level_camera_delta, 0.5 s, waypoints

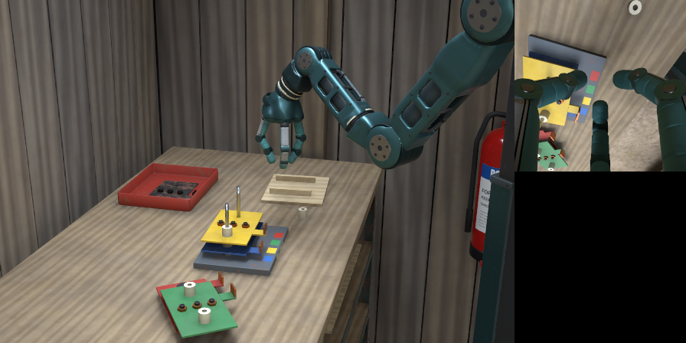R 55 528 1542, -1 100 0, 90 0 -43, 32, tips 0 -25 153, 21 12 153, -21 12 153. Base. Camera 1555, 0 34 94, 100 0 0

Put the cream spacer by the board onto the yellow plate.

R552545569500519500501t500500500i500500500m500500500 B500500500
